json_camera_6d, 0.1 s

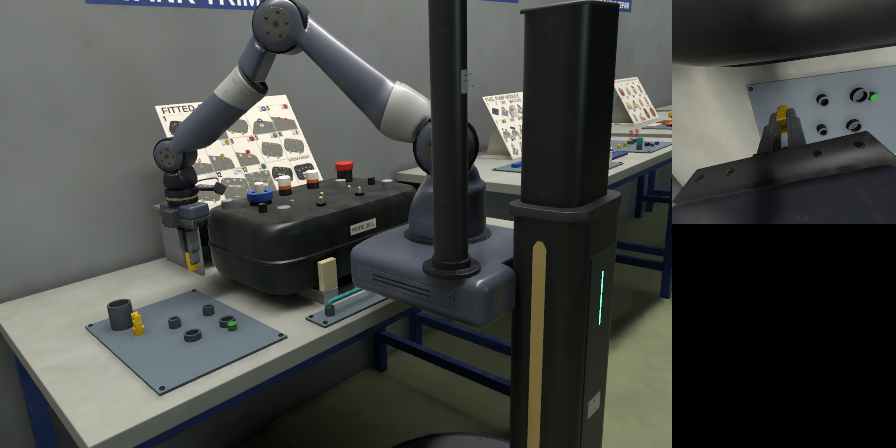R -312 71 1129, 7 96 27, 78 11 -61, 11. Base. Camera 447, -7 -96 -26
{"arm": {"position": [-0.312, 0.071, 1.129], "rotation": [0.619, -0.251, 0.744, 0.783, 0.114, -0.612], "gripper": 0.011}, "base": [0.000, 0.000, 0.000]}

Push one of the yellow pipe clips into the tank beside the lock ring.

{"arm": {"position": [-0.308, 0.033, 1.121], "rotation": [0.489, -0.266, 0.831, 0.870, 0.073, -0.488], "gripper": 0.000}, "base": [0.000, 0.000, 0.000]}
